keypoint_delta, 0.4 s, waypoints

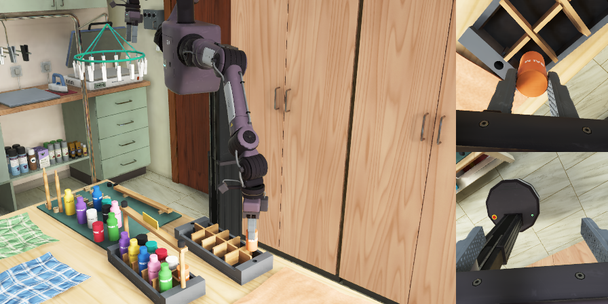R -436 261 2199, -9 99 -10, -39 6 92, 110. L 69 709 1251, 0 100 0, 13 0 99, 34. Base. Camera 827, 0 34 94, 100 0 0

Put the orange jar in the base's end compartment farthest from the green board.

R499500499501500501501500501 L501542499500499495501499504 B500500500
